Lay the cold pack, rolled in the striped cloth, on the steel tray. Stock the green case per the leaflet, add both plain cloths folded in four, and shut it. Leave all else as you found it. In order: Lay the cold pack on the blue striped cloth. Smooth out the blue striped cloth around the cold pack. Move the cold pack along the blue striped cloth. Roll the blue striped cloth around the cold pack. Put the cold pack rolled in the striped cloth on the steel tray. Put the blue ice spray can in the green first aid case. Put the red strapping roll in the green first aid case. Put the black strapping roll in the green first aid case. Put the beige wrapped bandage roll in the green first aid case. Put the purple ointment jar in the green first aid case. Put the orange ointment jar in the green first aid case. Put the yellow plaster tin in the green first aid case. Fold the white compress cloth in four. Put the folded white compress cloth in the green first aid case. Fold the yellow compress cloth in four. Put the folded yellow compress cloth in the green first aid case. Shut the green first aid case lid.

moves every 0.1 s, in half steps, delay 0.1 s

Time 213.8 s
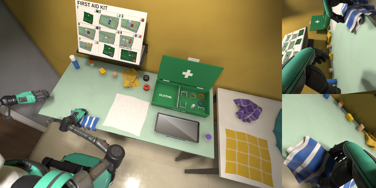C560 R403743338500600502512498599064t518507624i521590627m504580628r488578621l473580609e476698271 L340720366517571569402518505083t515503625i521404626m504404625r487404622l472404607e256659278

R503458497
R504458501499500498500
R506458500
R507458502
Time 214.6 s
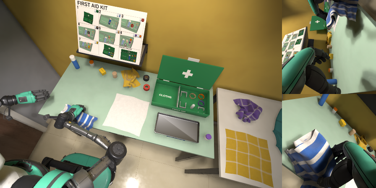C560 R405727338501600502512498599064t519506624i521590627m504581628r488578621l473580609e478693273 L340720366517571569402518505083t515503625i521404626m504404625r487404622l472404607e256659278

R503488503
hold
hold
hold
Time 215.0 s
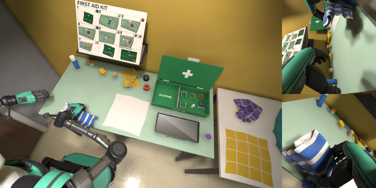C560 R406725339501600502512498599064t519506624i521590627m504581628r488578621l473580609e478692274 L340720366517571569402518505083t515503625i521404626m504404625r487404622l472404607e256659278

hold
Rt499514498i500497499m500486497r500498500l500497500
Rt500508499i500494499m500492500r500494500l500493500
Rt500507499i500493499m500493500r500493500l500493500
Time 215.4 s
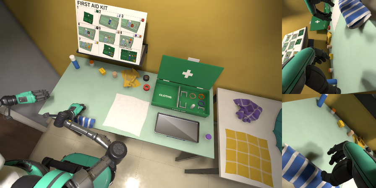C560 R406725339501600502512498599033t516526623i521588627m504560624r488577621l473579609e478692274 L340720366517571569402518505083t515503625i521404626m504404625r487404622l472404607e256659278

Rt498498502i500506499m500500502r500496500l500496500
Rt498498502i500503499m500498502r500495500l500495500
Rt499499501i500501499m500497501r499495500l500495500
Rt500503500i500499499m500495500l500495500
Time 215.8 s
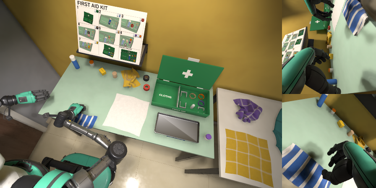C560 R406725339501600502512498599031t515526624i521589626m504556626r488570622l473571609e478692274 L340720366517571569402518505083t515503625i521404626m504404625r487404622l472404607e256659278

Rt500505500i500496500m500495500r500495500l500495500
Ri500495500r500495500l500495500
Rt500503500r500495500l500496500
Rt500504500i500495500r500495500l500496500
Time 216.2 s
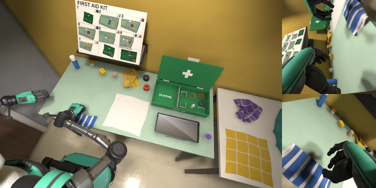C560 R406725339501600502512498599021t515531624i521583625m504550626r487563622l473565609e478692274 L340720366517571569402518505083t515503625i521404626m504404625r487404622l472404607e256659278

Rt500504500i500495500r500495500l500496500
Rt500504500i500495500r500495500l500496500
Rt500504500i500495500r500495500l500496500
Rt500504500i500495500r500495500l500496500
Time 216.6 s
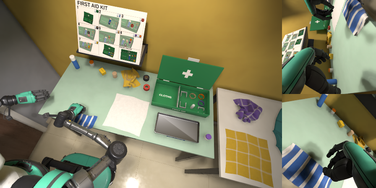C560 R406725339501600502512498599014t515535624i521578625m504550626r487558622l473561609e478692274 L340720366517571569402518505083t515503625i521404626m504404625r487404622l472404607e256659278

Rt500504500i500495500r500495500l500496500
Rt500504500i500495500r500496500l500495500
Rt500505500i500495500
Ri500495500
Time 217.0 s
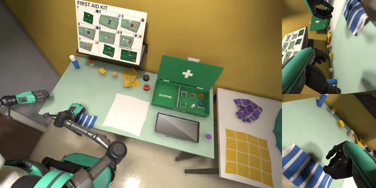C560 R406725339501600502512498599006t515539625i521572625m504550626r487552622l473556609e478692274 L340720366517571569402518505083t515503625i521404626m504404625r487404622l472404607e256659278

Rt500490500i500492500m500509499r501507499l500509500
R497502499t500486500i500499500m500515501r501513500l499513500
R496506499500502500500t499479500i500507500m500518500r500518501l499517500
R494510500500504500500t499480500i500514500m500517500r500518501l500516501
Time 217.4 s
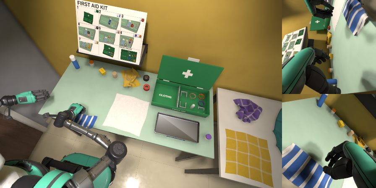C560 R406725339501600502512498599016t515532625i521566626m504561626r488560621l472563609e477693274 L340720366517571569402518505083t515503625i521404626m504404625r487404622l472404607e256659278

R494512500500506500500t500480500i500517500m500516500r500518500l500522500
R491512499500506500500t500481500i500518500m500518500r500521500l500517500
R491512499498504501500t500481500i500518500m500521500r500517501l501516497
R491514499498504501500t500483499i500518499m500523499r500519500l500515494
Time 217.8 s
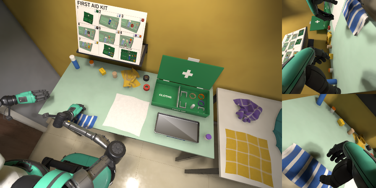C560 R404728339501600501515499599062t515507625i521587626m504582626r488585622l472588610e475694274 L340720366517571569402518505083t515503625i521404626m504404625r487404622l472404607e256659278

R493514498500506500500t500483498i500515498m500520499r500516499l500514494
R491514499500506500500r500512499l499511495
R491514499500504500500m500506500r500508499l500505498e493500504
R491512499500504500500i500502500l500502499
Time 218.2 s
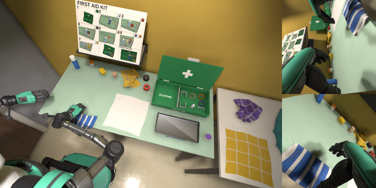C560 R402731339500600501519499598096t515488623i521605624m504605625r488604622l472604603e473696275 L340720366517571569402518505083t515503625i521404626m504404625r487404622l472404607e256659278

R494512500500504500500
R491514499498506501500
R493510498
R496506499500502500500
